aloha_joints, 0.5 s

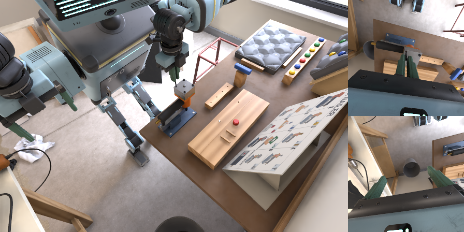R joints 38 132 24 112 -39 97 -147, 340 -344 363, 0 0 -100, 0 100 0, 110. L joints 148 25 -88 116 118 -91 92, 372 57 230, 0 0 -100, 0 100 0, 7. Torso joints 346. Base. Camera 787 -312 768, -45 37 -82, 71 69 -8
[2.585, 0.431, -1.542, 2.023, 2.056, -1.586, 1.599, 0.06, 0.661, 2.304, 0.420, 1.963, -0.685, 1.690, -2.569, 1.00, 0.346, 0.000, 0.000, 0.000]

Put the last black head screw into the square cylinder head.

[2.575, 0.433, -1.549, 2.034, 2.042, -1.577, 1.605, 0.00, 0.661, 2.303, 0.420, 1.963, -0.685, 1.690, -2.569, 1.00, 0.346, 0.000, 0.000, 0.000]
